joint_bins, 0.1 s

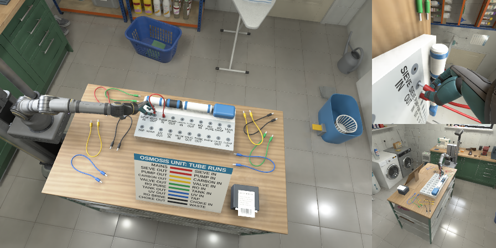R joints 12 52 28 54 26 29 -121, 743 96 79, 77 -12 -63, 16 99 0, 2, tips 15 28 104, 14 48 105, 5 38 53. Torso joints 467. Base. Camera 986 -508 1191, -5 45 -89, 99 14 2

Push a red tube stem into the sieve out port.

128 129 128 127 128 128 128 0 128 128 128 128 128 128 128 128 128 128 128 128 128
